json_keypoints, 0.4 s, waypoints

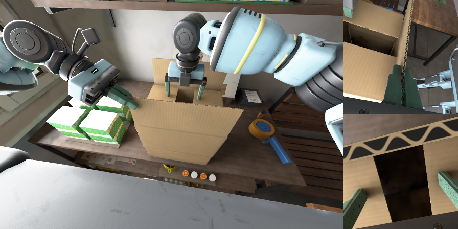R 511 17 286, 5 1 -100, -1 -100 -1, 110. L 358 143 370, -7 -81 -59, -100 1 10, 3. Base. Head 9 50. Camera 159 12 586, 63 10 -77, 15 -99 0
{"right": {"points": [504.9, 16.9, 406.3, 512.0, 82.4, 286.8, 510.6, -47.4, 286.1]}, "left": {"points": [365.6, 239.9, 440.5, 346.2, 143.1, 371.4, 369.1, 142.8, 369.2]}, "base": [0.0, 0.0, 0.000], "head": [0.151, 0.880]}

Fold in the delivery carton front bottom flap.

{"right": {"points": [505.9, 16.3, 404.6, 513.0, 81.6, 285.0, 511.6, -48.4, 284.6]}, "left": {"points": [411.8, 238.8, 428.2, 374.5, 142.1, 367.0, 393.0, 141.8, 359.3]}}
